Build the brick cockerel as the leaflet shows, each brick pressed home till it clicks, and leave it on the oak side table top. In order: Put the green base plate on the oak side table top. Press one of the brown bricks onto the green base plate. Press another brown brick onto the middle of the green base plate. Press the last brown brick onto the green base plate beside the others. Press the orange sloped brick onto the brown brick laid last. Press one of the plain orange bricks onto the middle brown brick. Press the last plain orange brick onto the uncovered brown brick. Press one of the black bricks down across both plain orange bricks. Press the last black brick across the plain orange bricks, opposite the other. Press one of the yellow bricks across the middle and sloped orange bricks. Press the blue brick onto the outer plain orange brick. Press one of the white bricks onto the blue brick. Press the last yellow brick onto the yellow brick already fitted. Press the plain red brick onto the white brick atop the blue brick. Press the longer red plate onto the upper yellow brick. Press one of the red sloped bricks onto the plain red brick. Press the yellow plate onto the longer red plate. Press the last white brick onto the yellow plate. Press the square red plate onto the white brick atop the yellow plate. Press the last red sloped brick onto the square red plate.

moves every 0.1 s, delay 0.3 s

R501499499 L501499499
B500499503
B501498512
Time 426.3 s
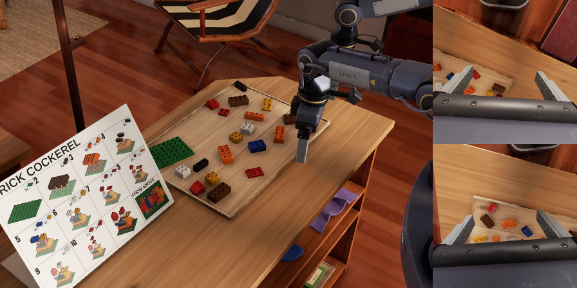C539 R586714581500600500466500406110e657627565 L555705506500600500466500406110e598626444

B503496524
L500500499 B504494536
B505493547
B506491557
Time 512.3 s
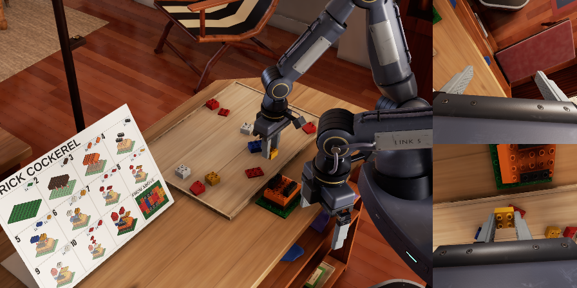C539 R541748547500600500434500424031e589628557 L553705444500600500537500407110e627626427

R509506485499499500500
hold
R501499500500500500500
hold
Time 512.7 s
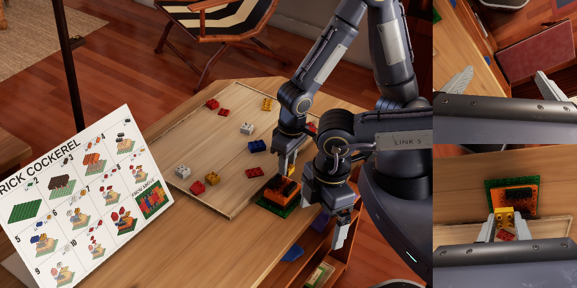C539 R550749531500600500438500421031e590626554 L553705444500600500537500407110e627626427

hold
hold
hold
hold
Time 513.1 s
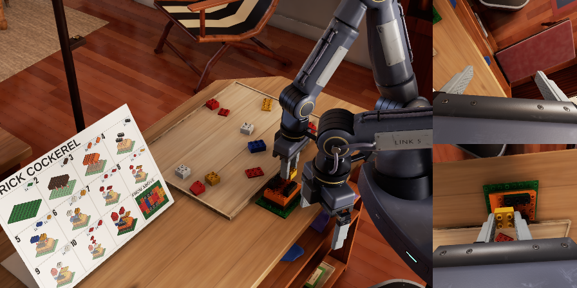C539 R551749530500600500439500421031e590626553 L553705444500600500537500407110e627626427

hold
R501500500
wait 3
R501501501497500495500
R500503500493500491500
R500504500494500493500
R501504500
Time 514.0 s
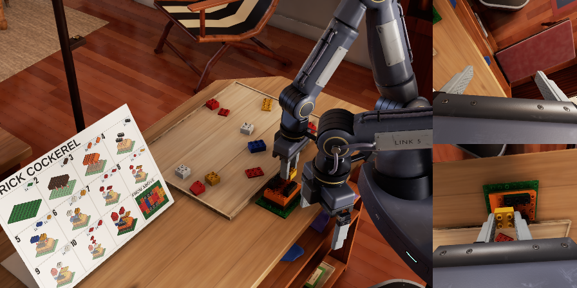C539 R551749530501600499439500421031e590627553 L553705444500600500537500407110e627626427

R501503499
R501502500
R500501501
R500501501501500501500
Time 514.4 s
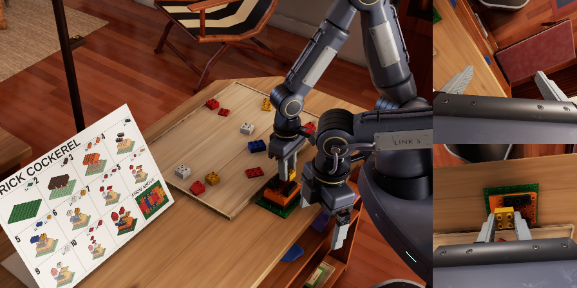C539 R550751530509599493439500421031e586628554 L553705444500600500537500407110e627626427

R501502500504500505500
R502504499507500509500
R502505499505500507500
R502505499
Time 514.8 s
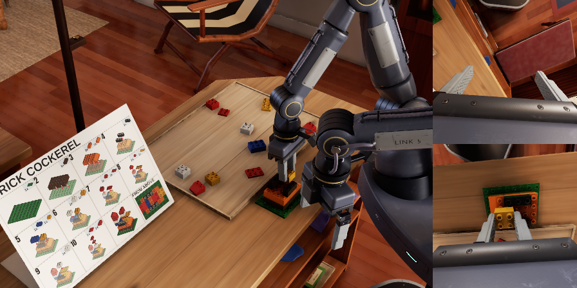C539 R550752531509599494439500421031e585629553 L553705444500600500537500407110e627626427

R501505500
R501505500
R501506500
R501507500
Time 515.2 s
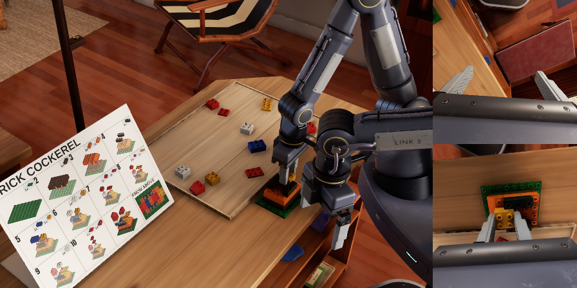C539 R550755530500600500439500421031e585628550 L553705444500600500537500407110e627626427

R501509500e490505499
R501510500
hold
R501509500
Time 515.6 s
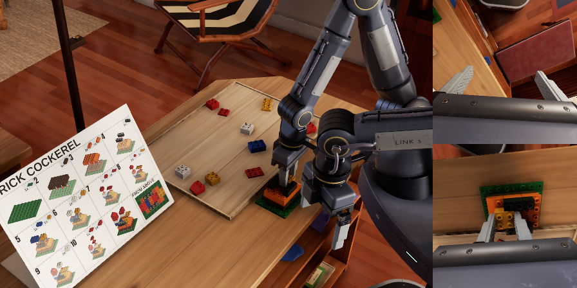C539 R550757530500600500438500421031e582629549 L553705444500600500537500407110e627626427

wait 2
R501504500
R501500500500500500511
R501499500
hold
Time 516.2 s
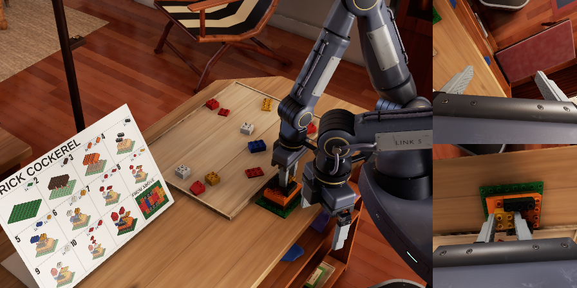C539 R550757530500600500438500421031e582629550 L553705444500600500537500407110e626626427

hold
R502498500
R502489500
R500480502
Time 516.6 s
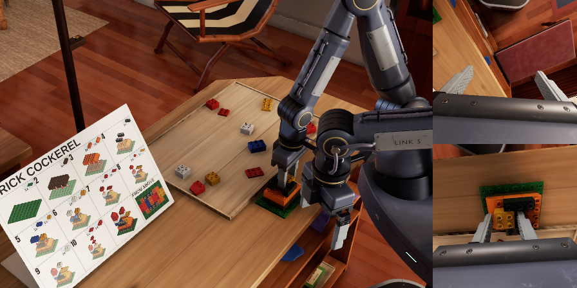C539 R550757530500600500439500421042e582629550 L553705444500600500537500407110e627626427

R496478512500505500500
R492483525500510500506
R487491536500513500500
R485497543500515500510
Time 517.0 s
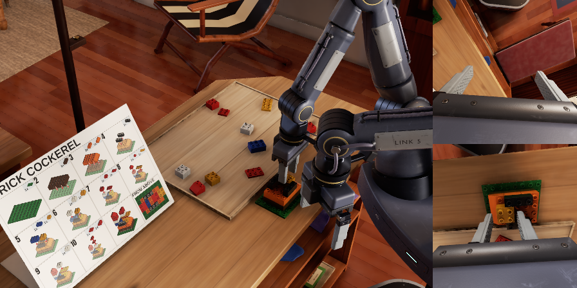C539 R550753531500600500439500421042e586628552 L553705444500600500537500407110e627626427

R485501545500516500500
R485502545500516500514
R485504545500516500500
R485507545501516500503
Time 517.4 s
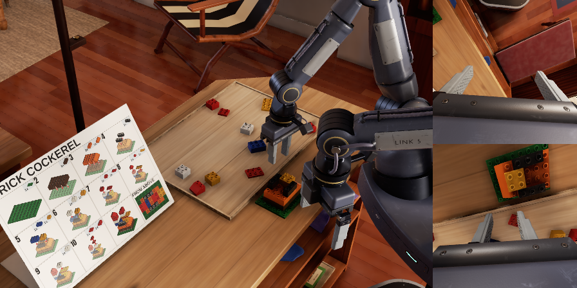C539 R544748547500600500423500436045e591627557 L553705444500600500537500407110e627626427

R485511544501516501500
R486516540500515501500
R490520530500513500500
R495520517501509500500
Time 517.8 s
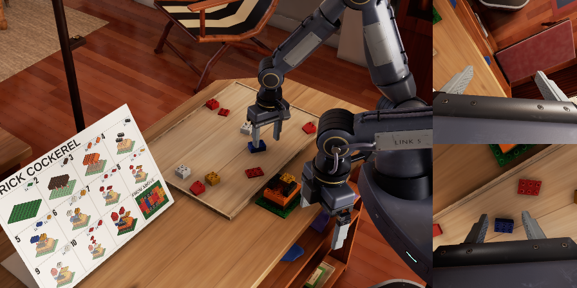C539 R538750564501600500412500453059e586630559 L553705444500600500537500407110e627626427

R499513507
R501504501500501501500
hold
hold
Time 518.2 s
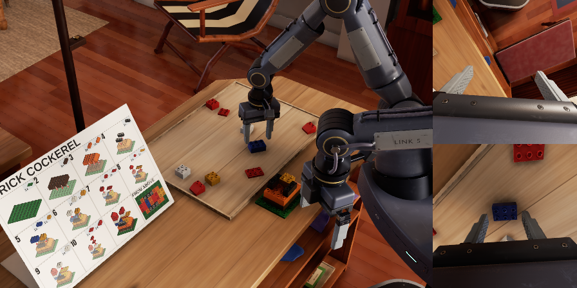C539 R534759578501600500404501471059e577636562 L553705444500600500537500407110e627626427

hold
hold
hold
R501498499
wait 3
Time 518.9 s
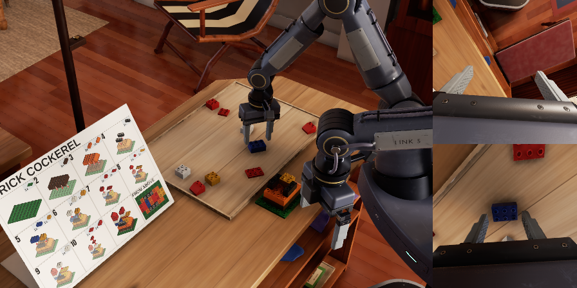C539 R534760578500600500404500471059e576636562 L553705444500600500537500407110e627626427

R501506500
R501512500
R501515500
R501513499
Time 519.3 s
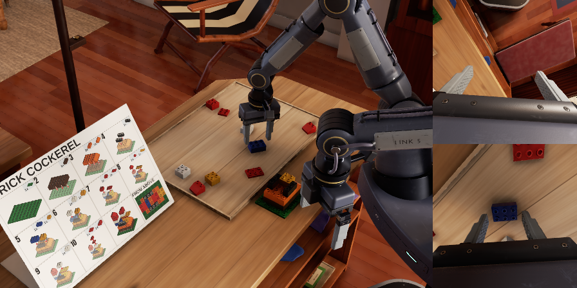C539 R534759578500600500404500471059e576636562 L553705444500600500537500407110e627626427

R501508499
hold
hold
R501499499500500500460
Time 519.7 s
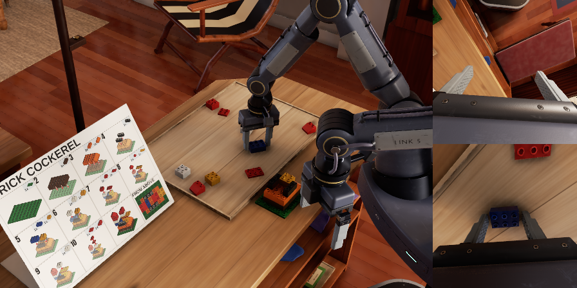C539 R534766578500600500404500471059e572639563 L553705444500600500537500407110e627626427

R501499499500500500460
R501499500500500500460
R501499500500500500460
R501499500500500500490
R501499499501500500490
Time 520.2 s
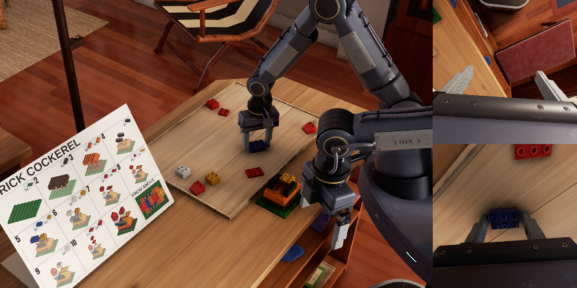C539 R533766578500600500404500471051e571640563 L553705444500600500537500407110e627626427

R501498499501500500490
R502495499
R502491498
R503483489500496500500
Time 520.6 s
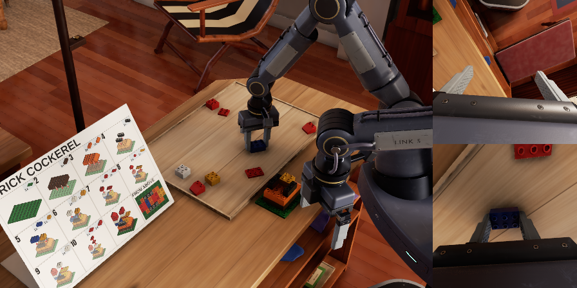C539 R533766578500600500404500471047e571640563 L553705444500600500537500407110e627626427

R504476477500492500500
R506474465500489500500
R507476458500487500500
R508478455500486500500
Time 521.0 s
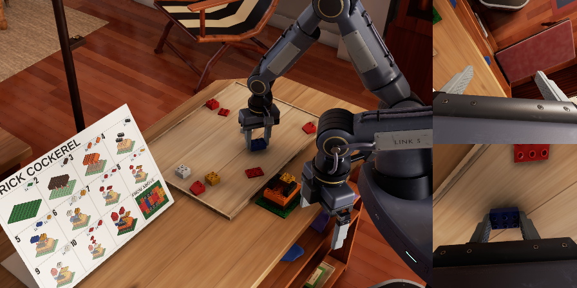C539 R534762576500600500405500469047e574637561 L553705444500600500537500407110e627626427

R508480455499487500500
R508481454499487500500
R508482453500487500500
R508484452500487500500
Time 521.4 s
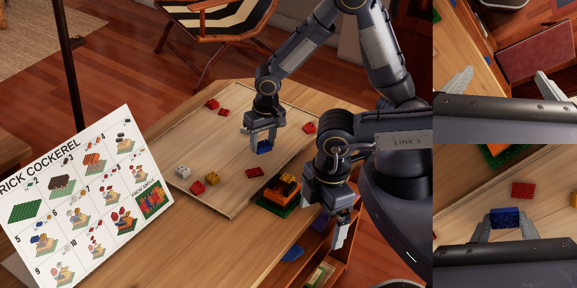C539 R536752559500600501412500452047e583630556 L553705444500600500537500407110e627626427

R508488452500487499500
R508494452500486499500
R508502454499487500500e490502488
R506512466499490500500e484505488
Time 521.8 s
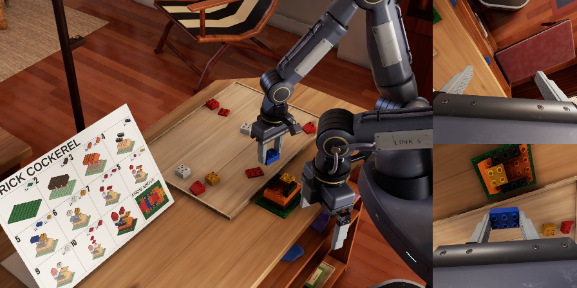C539 R539745542500600501421500438047e589627553 L553705444500600500537500407110e627626427

R504518482499493500500
R502513492499496500500
R501505498
R501500500
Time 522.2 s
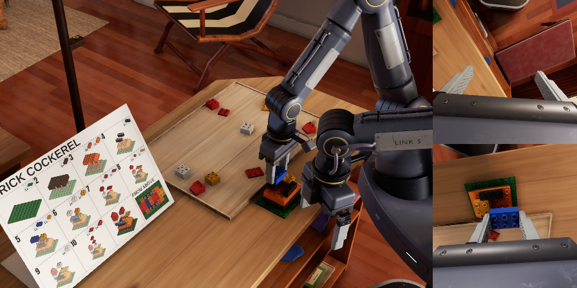C539 R541746521500600500436500423047e585628548 L553705444500600500537500407110e627626427

hold
hold
hold
hold
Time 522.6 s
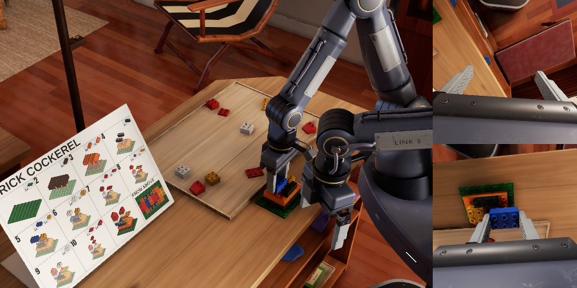C539 R542749519500600499438500421047e582629546 L553705444500600500537500407110e627626427

R501499501
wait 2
R501500500
hold
R501501500499500498500
R501503500495500493500
R500504499493500492500
R500504499
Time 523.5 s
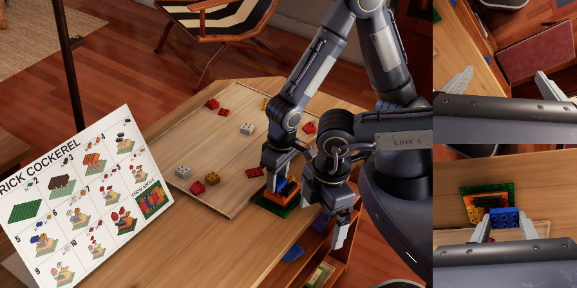C539 R542749519501600499438500421047e582629546 L553705444500600500537500407110e627626427

R501504499499500499500
R501503500
hold
R500500501
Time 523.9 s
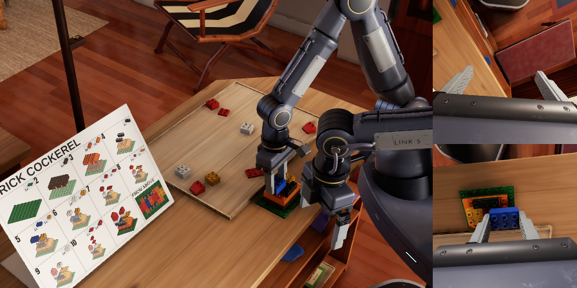C539 R542751519509599493438500421047e578631548 L553705444500600500537500407110e627626427

R501501501502500503500
R501503500506500507500
R502504499506500508500
R502506499503500505500
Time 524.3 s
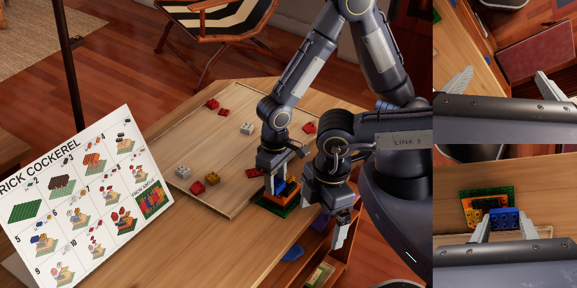C539 R541752520509599493438500421047e577631548 L553705444500600500537500407110e627626427

R502506500
R501505500
R501505500
R501506500
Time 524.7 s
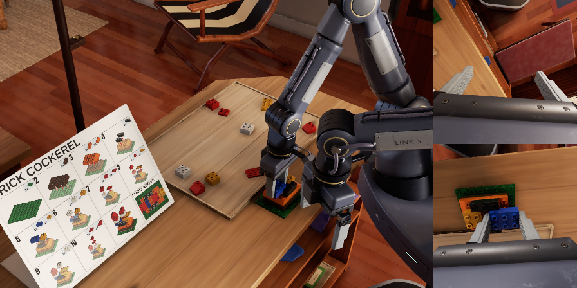C539 R542754519500600499438500421047e578630544 L553705444500600500537500407110e627626427

R501508500
R501510500
R501510500
hold
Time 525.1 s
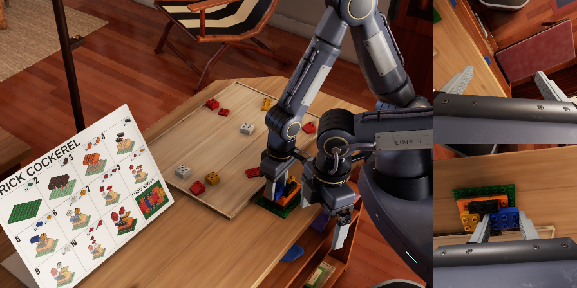C539 R542757519500600499438499421047e577631543 L553705444500600500537500407110e627626427

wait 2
R501505500
R501501500500500500510
R501500500500500500506
hold
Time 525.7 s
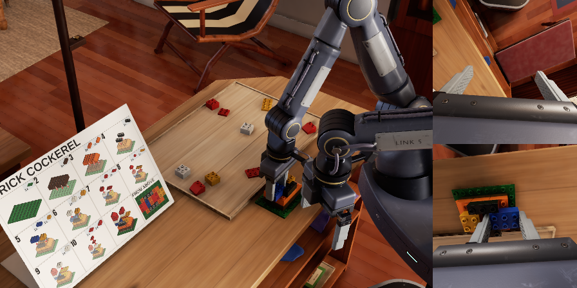C539 R542757519500600500438500421047e576632542 L553705444500600500537500407110e626626427

hold
hold
hold
R502498500
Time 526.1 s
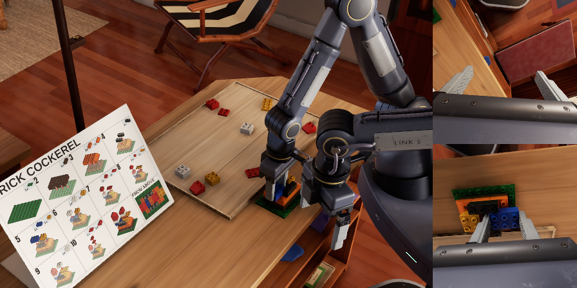C539 R542757519500600500438500421047e576632542 L553705444500600500537500407110e627626427

R501490500
R498481501
R487480507
R473485513500500500497
R461492518
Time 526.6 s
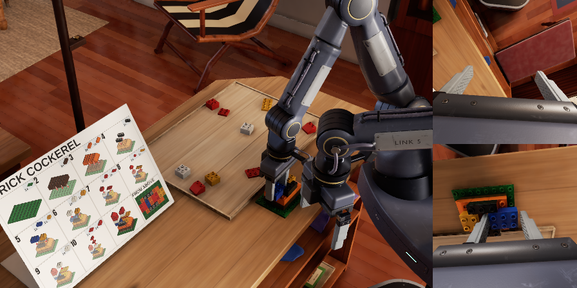C539 R542755519500600500438500421053e577631543 L553705444500600500537500407110e627626427

R454498521500501500495
R452502523
R454504523
R453504523
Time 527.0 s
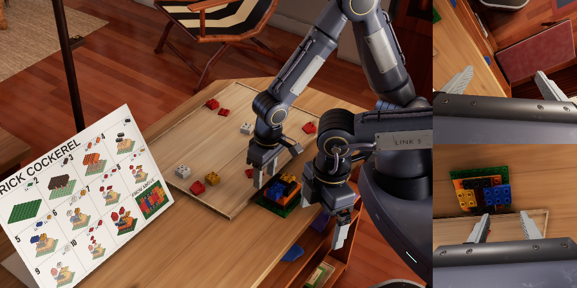C539 R531749524500600500438500421053e578631546 L553705444500600500537500407110e627626427

R452505523501501501496
R452506522
R453507522
R455509522
